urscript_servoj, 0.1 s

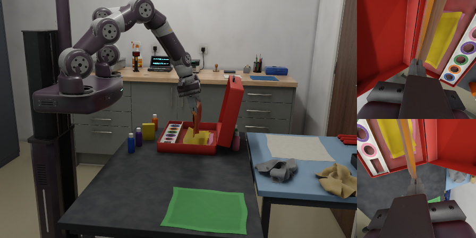R joints -37 45 4 94 -22 26 -33, 475 81 209, 26 -1 -97, 97 -1 26, 3. L joints 14 -6 75 77 30 9 -134, 478 278 211, 45 3 -89, -89 2 -45, 4. Torso joints 810. Base. Camera 569 -1372 586, -11 95 -28, 99 12 1
servoj([-0.6495, 0.7923, 0.0686, 1.6394, -0.3759, 0.4606, -0.5831]) # right
rq_move(247) # right
servoj([0.2479, -0.1005, 1.3034, 1.3424, 0.5297, 0.1527, -2.3371]) # left
rq_move(245) # left
set_torso([0.810])
set_base([0.000, 0.000, 0.0000])

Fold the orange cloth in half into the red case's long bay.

servoj([-0.7167, 0.8568, 0.0617, 1.5320, -0.4934, 0.4945, -0.4247]) # right
rq_move(255) # right
servoj([0.3521, -0.0980, 1.4115, 1.1551, 0.5864, 0.2383, -2.4769]) # left
rq_move(238) # left
set_base([0.000, 0.000, 0.0001])
